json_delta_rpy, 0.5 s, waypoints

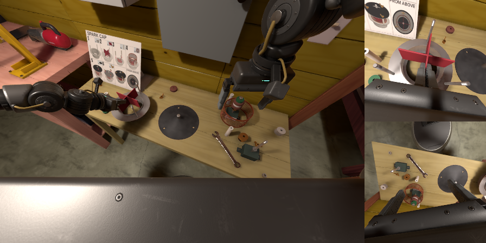R 348 -170 345, 0 0 -100, 0 100 0, 110. L 546 317 129, 64 -31 -71, -44 -90 0, 4. Base. Camera 119 1 620, 52 0 -85, 0 -100 0

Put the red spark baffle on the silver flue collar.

{"right": {"position": {"x": -0.5, "y": -0.1, "z": 0.2}}, "left": {"position": {"x": -1.7, "y": 2.0, "z": -7.4}, "rotation": {"roll": -0.1, "pitch": -0.3, "yaw": 0.0}, "grip": 0.00}}
